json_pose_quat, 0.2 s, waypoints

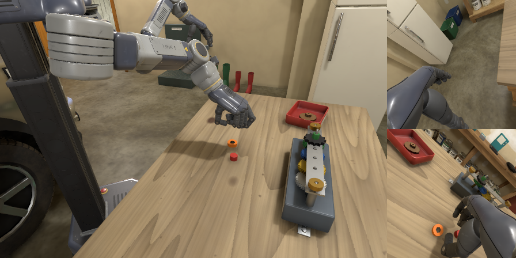R 454 -400 63, 0 -1 -100, 76 -65 1, 21, tips 16 21 106, 17 71 107, 6 43 74, -10 40 66, -21 39 59. L 542 133 186, 0 0 -100, -100 0 0, 96, tips 15 12 123, 21 -106 124, 4 -106 125, -13 -107 122, -28 -104 102. Base. Camera 174 -912 429, 25 81 -53, 95 -32 -5
{"right": {"position": [0.454, -0.400, 0.063], "rotation": [0.003, 0.909, 0.416, 0.001], "gripper": 0.021, "thumb": [0.016, 0.021, 0.106], "index": [0.017, 0.071, 0.107], "middle": [0.006, 0.043, 0.074], "ring": [-0.010, 0.040, 0.066], "little": [-0.021, 0.039, 0.059]}, "left": {"position": [0.542, 0.133, 0.186], "rotation": [0.000, 0.707, -0.707, -0.002], "gripper": 0.096, "thumb": [0.015, 0.012, 0.123], "index": [0.021, -0.106, 0.124], "middle": [0.004, -0.106, 0.125], "ring": [-0.013, -0.107, 0.122], "little": [-0.028, -0.104, 0.102]}, "base": [0.000, 0.000, 0.000]}

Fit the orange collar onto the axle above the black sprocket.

{"right": {"position": [0.453, -0.399, 0.057], "rotation": [0.002, 0.910, 0.415, -0.001], "gripper": 0.024, "thumb": [0.016, 0.020, 0.106], "index": [0.016, 0.074, 0.107], "middle": [0.006, 0.044, 0.075], "little": [-0.021, 0.039, 0.060]}}
